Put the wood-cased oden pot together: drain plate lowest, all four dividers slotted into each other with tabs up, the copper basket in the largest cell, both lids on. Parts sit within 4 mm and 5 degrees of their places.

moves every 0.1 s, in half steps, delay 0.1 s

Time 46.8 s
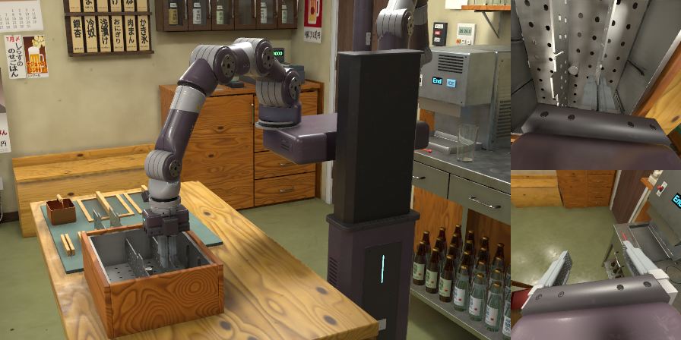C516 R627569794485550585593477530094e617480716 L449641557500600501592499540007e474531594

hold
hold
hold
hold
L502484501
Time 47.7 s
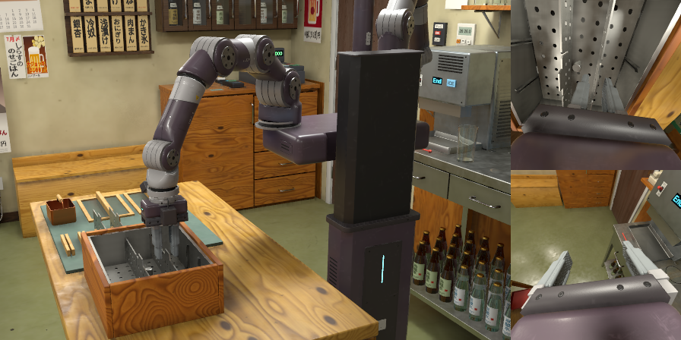C516 R627569793485550585593477530094e617480716 L447633558501600500592499540027e474527596

L425432560474500525500
L404458579468500536500
L397482591471498538500
L398496602486500530500
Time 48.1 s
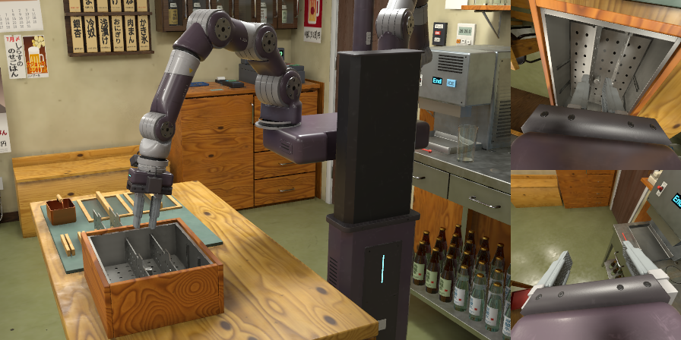C516 R627569794485550585593477530094e617481716 L431622570482597482590524538027e472511609

L401502610500502518500
L406506614510502510500
L409506620512500507500
L414508626517500496500
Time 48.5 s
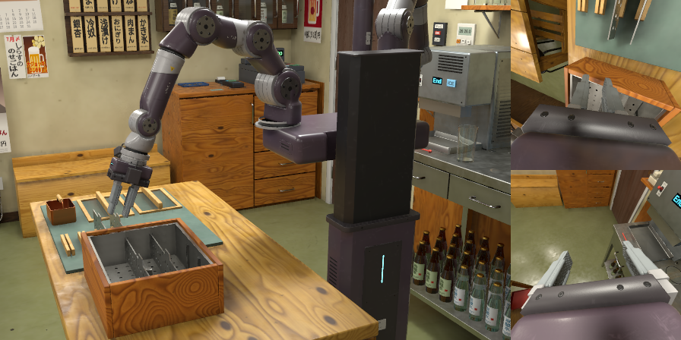C516 R627569794485550585593477530094e617481716 L411623592470594481586535537027e463510621

L423508628521502481500
L438510620525500463500
L451510607524500455500
L464518582516500464500
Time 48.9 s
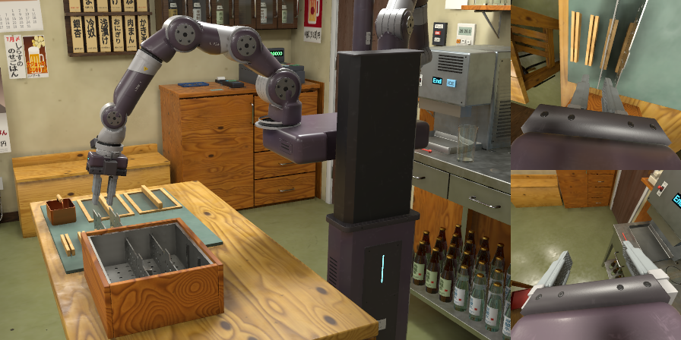C516 R627570794485550585593477530094e617481716 L397624617487599494590514541027e452515633

L474530559508500481500
L488530534
L497524513
L502512501502500501500
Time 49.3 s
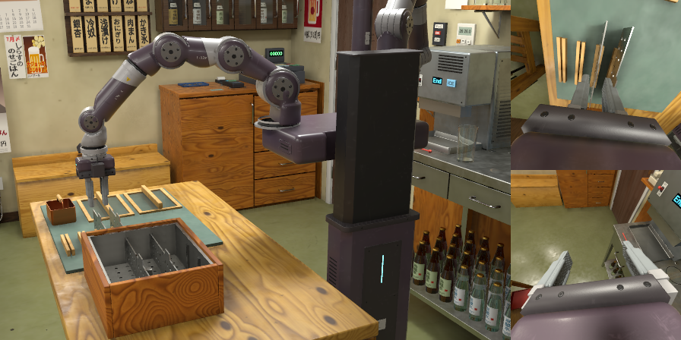C516 R626569794485550585593477530094e617481716 L392630628501600499591500542027e443526639

hold
hold
hold
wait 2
L503498500
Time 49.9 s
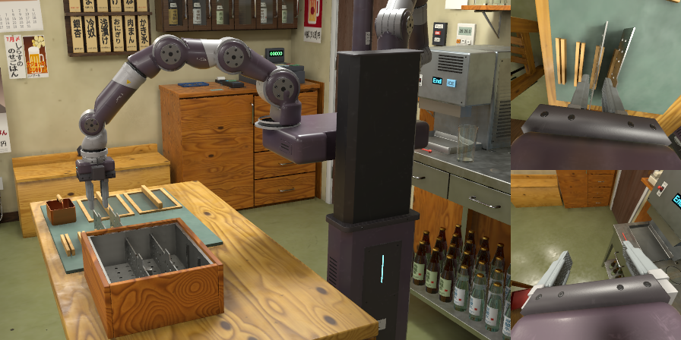C516 R627569794485550585593477530094e617481716 L392631628500600500591500542027e443528639

hold
hold
L503498500
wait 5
L502506501
L502518501
L503534503
